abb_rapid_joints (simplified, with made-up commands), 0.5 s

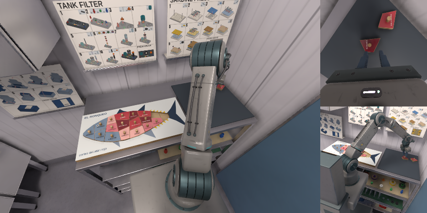R joints 23 41 -26 86 23 41 -11, 546 -416 76, 20 -21 -96, -71 -70 1, 33. Torso joints 532. Base. Head -17 49. Camera -2 127 641, 63 -19 -75, -29 -96 0
MoveAbsJ [22.8,40.9,-26.1,86.0,23.0,41.2,-10.8], v10, fine, tool0;
g_MoveTo 32.5;
Set_torso [532.3];
Set_base [0.0,0.0,0.0];
Set_head [-16.9,48.7];

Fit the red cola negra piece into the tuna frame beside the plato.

MoveAbsJ [30.6,53.9,-27.4,63.0,25.0,46.9,-4.3], v300, fine, tool0;
Set_base [0.0,0.2,0.0];
